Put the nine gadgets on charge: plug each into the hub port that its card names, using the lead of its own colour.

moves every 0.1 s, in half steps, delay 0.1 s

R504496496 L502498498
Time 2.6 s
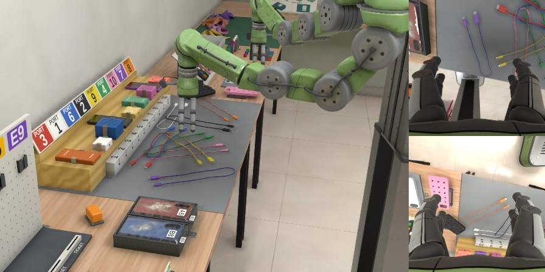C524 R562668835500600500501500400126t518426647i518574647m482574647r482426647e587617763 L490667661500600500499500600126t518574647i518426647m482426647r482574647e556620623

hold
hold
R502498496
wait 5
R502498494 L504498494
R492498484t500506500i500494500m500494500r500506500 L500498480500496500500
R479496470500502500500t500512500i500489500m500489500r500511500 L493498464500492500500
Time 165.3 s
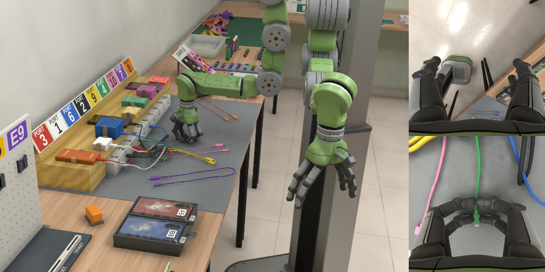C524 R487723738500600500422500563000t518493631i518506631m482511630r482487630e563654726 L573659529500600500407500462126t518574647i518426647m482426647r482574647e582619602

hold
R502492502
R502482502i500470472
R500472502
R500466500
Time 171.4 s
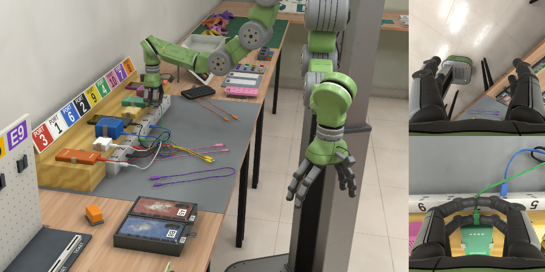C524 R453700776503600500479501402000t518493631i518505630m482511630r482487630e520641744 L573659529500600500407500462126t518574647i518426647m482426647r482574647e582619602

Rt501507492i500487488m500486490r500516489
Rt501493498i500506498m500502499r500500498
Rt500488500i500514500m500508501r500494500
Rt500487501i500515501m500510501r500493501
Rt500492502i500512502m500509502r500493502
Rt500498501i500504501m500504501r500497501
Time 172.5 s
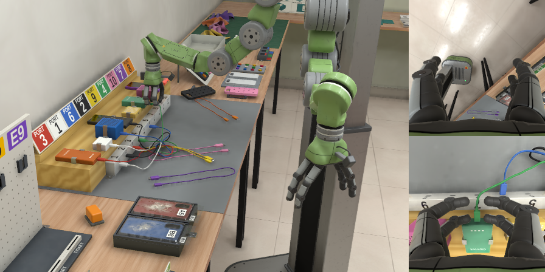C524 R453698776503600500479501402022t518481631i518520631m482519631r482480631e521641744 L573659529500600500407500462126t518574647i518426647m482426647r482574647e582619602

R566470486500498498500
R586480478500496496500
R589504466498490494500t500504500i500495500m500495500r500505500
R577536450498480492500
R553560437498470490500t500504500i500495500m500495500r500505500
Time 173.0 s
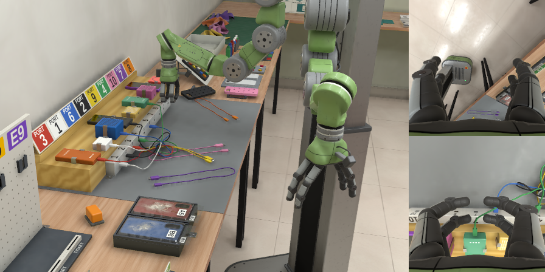C524 R471694770505600500484501401018t518483631i518518631m482517631r482483631e535645738 L573659529500600500407500462126t518574647i518426647m482426647r482574647e582619602

R528572427500464490500t500503500i500495500m500495500r500505500
R508564420500460490500t500503500i500495500m500495500r500505500
R496550408500456490500t500503500
R492528398500454492500t500504500
R496510394500452492500t500503498i500494497m500494497r500506497
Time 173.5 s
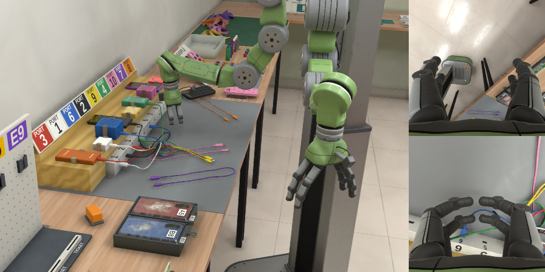C524 R476709749513599504519501402007t518488631i518511631m482511631r482489631e543649731 L572659529500600500407500462126t518574647i518426647m482426647r482574647e582619602

R512498396502452492500t500501500i500499500m500499500r500501500
R534490401502454492500r500499500
R558486413502456494500t500500501m500502501
R574484426502458494500
R583486436502462494500
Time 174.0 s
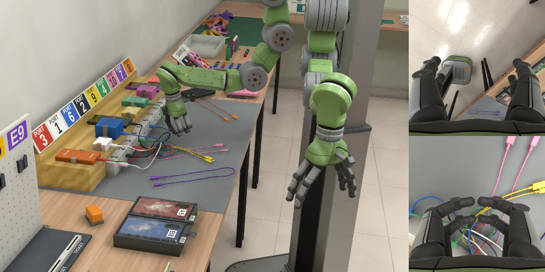C524 R483708724516598513558501418003t518490631i518509630m482509631r482490630e548649726 L573659529500600500407500462126t518574647i518426647m482426647r482574647e582619602

R583492444502466494500
R575504454500474496500
R559520465500482498500
R537528477500490498500
R520530490
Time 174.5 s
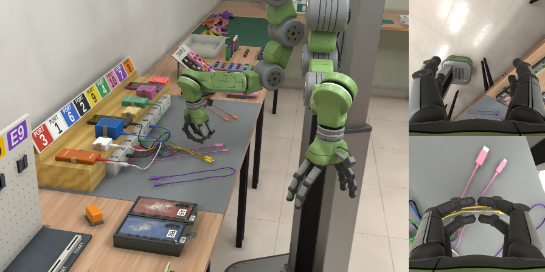C524 R502709711515597520576501435003t518490631i518509630m482510631r482490630e562649729 L573659529500600500407500462126t518574647i518426647m482426647r482574647e582619602

R508522496
hold
hold
hold
hold
R502516500498498500500
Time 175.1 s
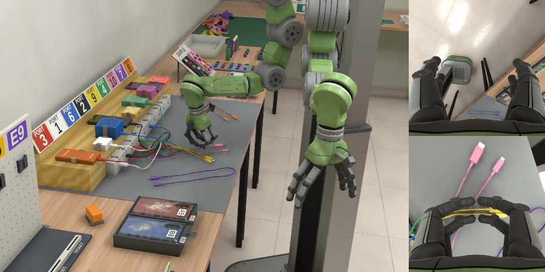C524 R503713709516597520577500436003t518490631i518509630m482510631r482490630e563650729 L573659529500600500407500462126t518574647i518426647m482426647r482574647e582619602

R502534498498496500500
R502538498
R500530500
R500522502
R500518502
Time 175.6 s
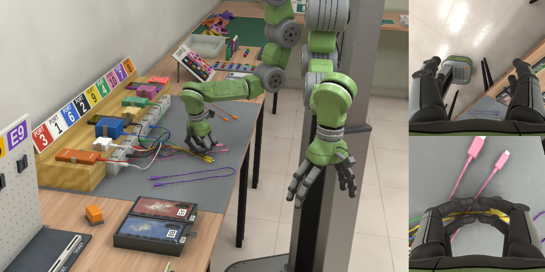C524 R503720709516597519578500437003t518490631i518509630m482510631r482490630e563651729 L573659529500600500407500462126t518574647i518426647m482426647r482574647e582619602

R500510500
R498506496
R492506488
R484506480502500500500m500502502
R479504476
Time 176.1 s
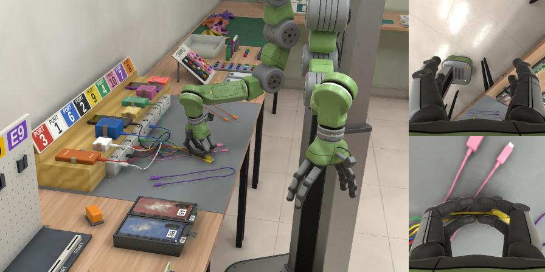C524 R502722707516597519578500437003t518490631i518509630m482509630r482490630e561652728 L573659529500600500407500462126t518574647i518426647m482426647r482574647e582619602

R479500474r500500501
R486502480
R490500486
R496494496m500502502
R500484502
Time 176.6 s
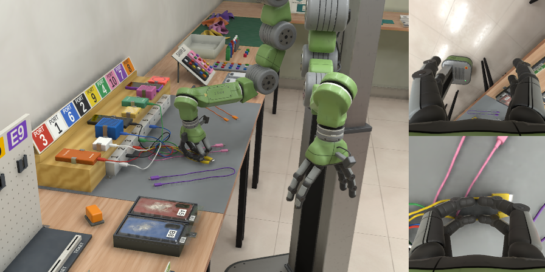C524 R498722702515597519578500437003t518490631i518509630m482509630r482490630e556652726 L573659529500600500407500462126t518574647i518426647m482426647r482574647e582619602

R500472504
R500466502t500497500i500503500m500502499r500497500
R502472500500494500500t500492500i500509500m500507499r500492500
R504480498500486500500t500491500i500509500m500508499r500491500
R502486496498474500500t500494500
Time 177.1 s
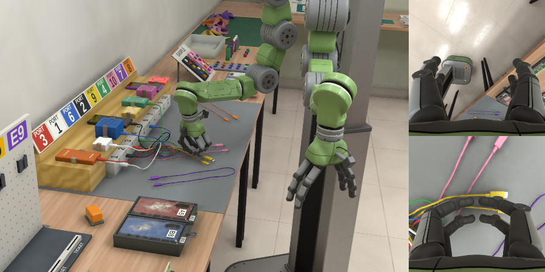C524 R498716702515597520579500438009t518487631i518512630m482513631r482488631e556651726 L573659529500600500407500462126t518574647i518426647m482426647r482574647e582619602

R504490496496462502500
R504492494492448504500
R506494492488440504500
R506496490486436502500
R506498492484434502500
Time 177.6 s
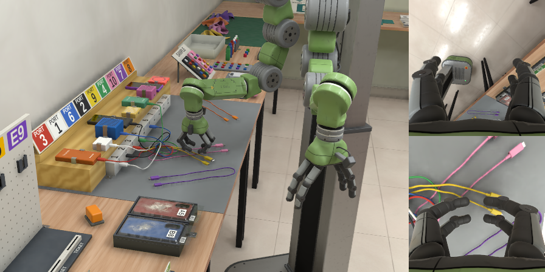C524 R498713700505598519596500471021t518481631i518519630m482519631r482481631e560650728 L573659529500600500407500462126t518574647i518426647m482426647r482574647e582619602

R504500492484434500500
R504500492484434498500
R504500492486438496500
R502500490488442496500
R502502490490450496500
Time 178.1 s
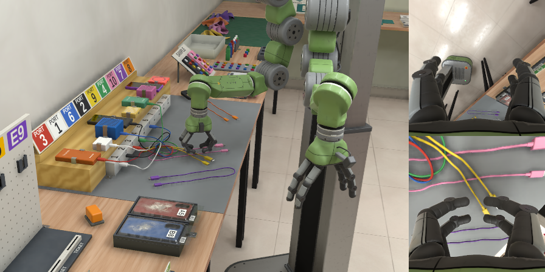C524 R499713697499600506595499530021t518481631i518519630m482519631r482481631e566650732 L573659529500600500407500462126t518574647i518426647m482426647r482574647e582619602

R502502492492460498500
R504502492496474498500
R504502490498484500500
hold
hold
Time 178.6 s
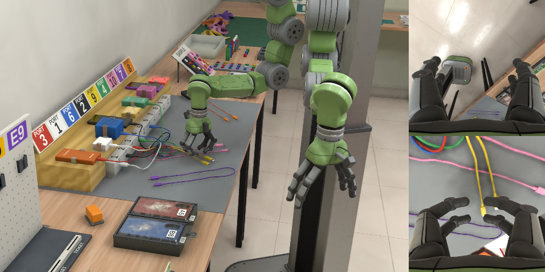C524 R499714693500600500581500558021t518481631i518519630m482519631r482481631e566649732 L573659529500600500407500462126t518574647i518426647m482426647r482574647e582619602

hold
hold
R508504502500492498500
R516510504500484498500
R518516504500480500500
R514520504500484500500
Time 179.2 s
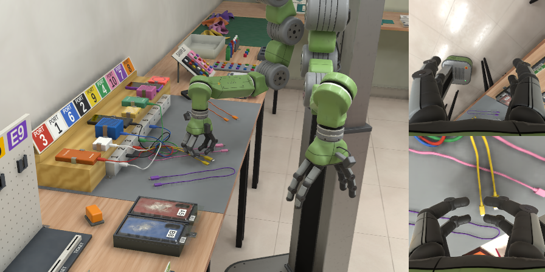C524 R500715693501600500577499563021t518481631i518519630m482519631r482481631e567649732 L573659529500600500407500462126t518574647i518426647m482426647r482574647e582619602

R506524502500490500500
R502526502
R500522502
R498514500
R498508498
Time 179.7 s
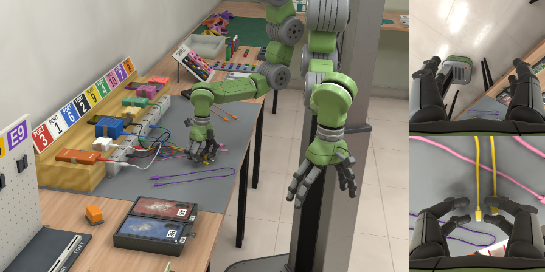C524 R502721693500600501572499569021t518481631i518519630m482519631r482481631e567650733 L573659529500600500407500462126t518574647i518426647m482426647r482574647e582619602

R496504496
R494504494
R492506494
R494506496
R496506498
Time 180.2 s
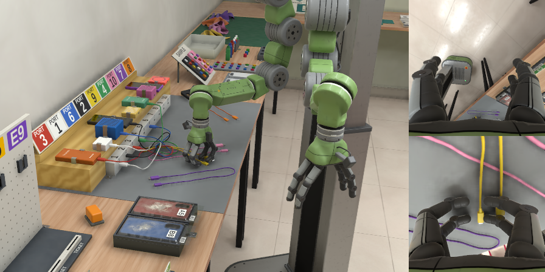C524 R501723692500600500572499569021t518481631i518519630m482519631r482481631e565651732 L573659529500600500407500462126t518574647i518426647m482426647r482574647e582619602

hold
hold
R500504502m500498500
Rt500507500i500495500m500495500r500505500
Rt500506500
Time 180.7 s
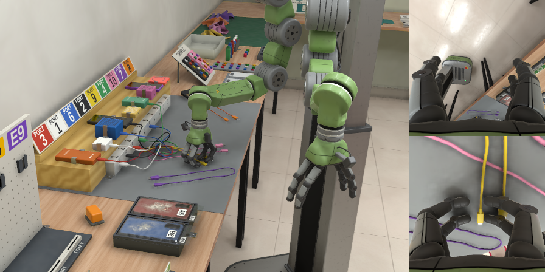C524 R500723691501600501572499569021t518481631i518519630m482520630r482481631e564651731 L573659529500600500407500462126t518574647i518426647m482426647r482574647e582619602

Ri500495500r500505500
Rt500503500i500495500m500496501r500506500
R502504504i500495500m500496501r500505500
Rt500503500m500496501r500505500
Rt500503500i500495500m500501500r500500499
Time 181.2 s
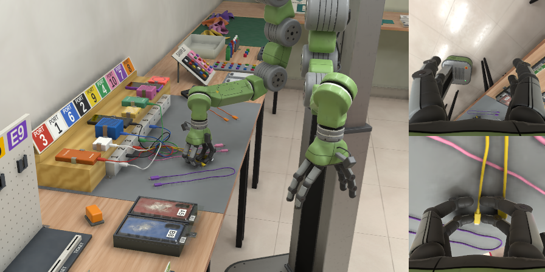C524 R500723691501600501572499569007t518488631i518512630m482513630r482488631e564651731 L573659529500600500407500462126t518574647i518426647m482426647r482574647e582619602

Rt500504500i500495500
Rt500504500i500495500
Rt500504500i500495500
Rt500504500i500495500
Rt500505499i500499499
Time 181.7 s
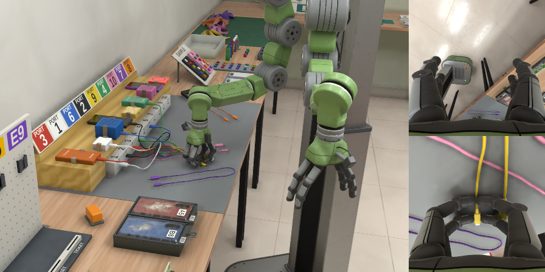C524 R500723691501600500572499569000t518492631i518507631m482514630r482487631e565651731 L573659529500600500407500462126t518574647i518426647m482426647r482574647e582619602

Rt500508494i500487491m500488494r500512493
Rt500516487i500476481m500477485r500524484
Rt500521481i500468470m500470476r500530475
Ri500469472r500530476
R502496504i500469472m500471478
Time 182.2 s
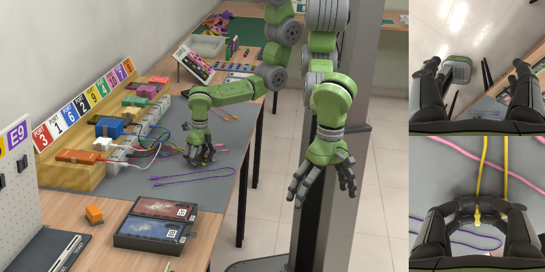C524 R500723691500600500572499569000t518494631i518507631m482512629r482489630e565651731 L573659529500600500407500462126t518574647i518426647m482426647r482574647e582619602

R502488504
R500478502
R500468502m500471477
R500466502
R500468500r500530475
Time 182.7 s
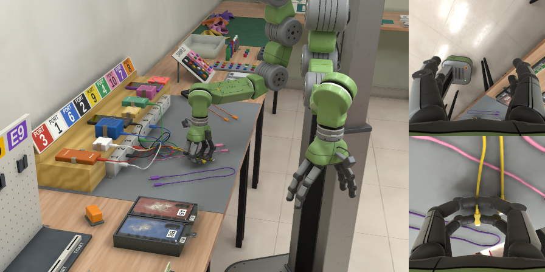C524 R500720691500600500572499569000t518494631i518506631m482512629r482489630e565650731 L573659529500600500407500462126t518574647i518426647m482426647r482574647e582619602

R502480500
R502490502
hold
hold
R500500502
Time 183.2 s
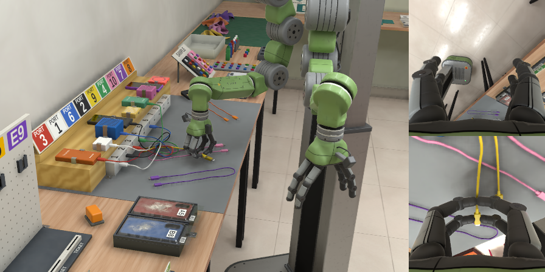C524 R500715691500600500572499569000t518494631i518506631m482512629r482489630e565650732 L573659529500600500407500462126t518574647i518426647m482426647r482574647e582619602

hold
hold
R500500502
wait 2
R500500502
hold
R500496504
R500486504500508500500
R496472508500518500500
R490462516500530500500
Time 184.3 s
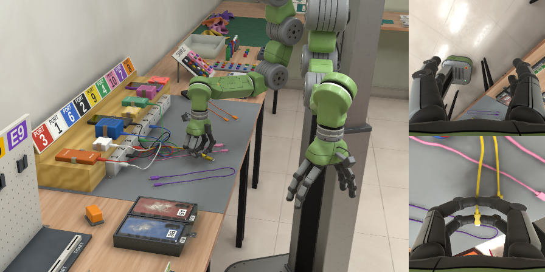C524 R500714691501600500573499568000t518494631i518506631m482512629r482489630e565649731 L573659529500600500407500462126t518574647i518426647m482426647r482574647e582619602

R483458526500540500500
R473460537500550500500
R467466545500560500500
R465474547500566500500
R465478547502566500500
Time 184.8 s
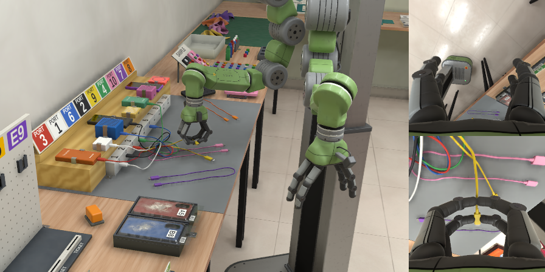C524 R494704699500600500594500535000t518494631i518506631m482512629r482489630e564648730 L573659529500600500407500462126t518574647i518426647m482426647r482574647e582619602

R465484547504566500500
R467488547502566500500
R471490545502566500500
R471490545502566500500
R471492547504566500500
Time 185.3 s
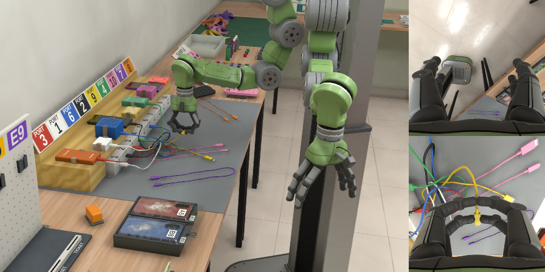C524 R485700710501600500597499475000t518494631i518506631m482512629r482489630e559649727 L573659529500600500407500462126t518574647i518426647m482426647r482574647e582619602

R473492547504566500500
R475492547504566500500
R477494549502566498500
R477496553502566498500
R477496555502566498500i500469472
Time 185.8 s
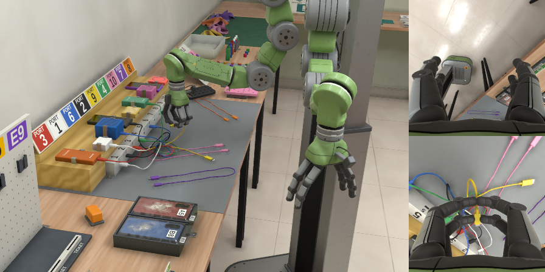C524 R478698722503600502566500425000t518494631i518506631m482512629r482489630e552649727 L573659529500600500407500462126t518574647i518426647m482426647r482574647e582619602

R479498557502566500500
R479500559500566500500
R473502563500566500500
R463504563502564498500
R445506559502556498500
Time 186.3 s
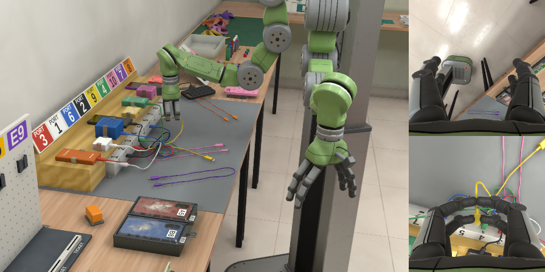C524 R472698737504600500511499401000t518494631i518506631m482512629r482489630e545649729 L573659529500600500407500462126t518574647i518426647m482426647r482574647e582619602

R431506554500544500500
R431506540500524500500
R441506527
R456504515
R472500509
